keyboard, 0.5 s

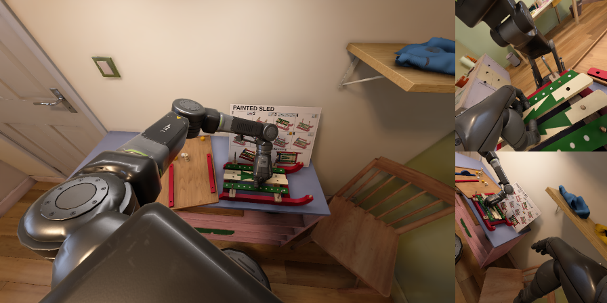R 599 249 90, 0 100 0, -35 0 94, 96, tips 15 -12 123, 21 106 124, 4 106 125, -13 107 122, -28 104 102. L 119 589 345, -2 100 0, 9 0 100, 12, tips 17 -29 107, 18 -65 108, 6 -46 63, -10 -43 56, -22 -42 51. Base. Head 34 49. Camera 658, 0 75 66, 100 0 0

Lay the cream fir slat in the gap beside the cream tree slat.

L> d1 f3 s1 x12 thumb 0 1 0 index 1 2 -1
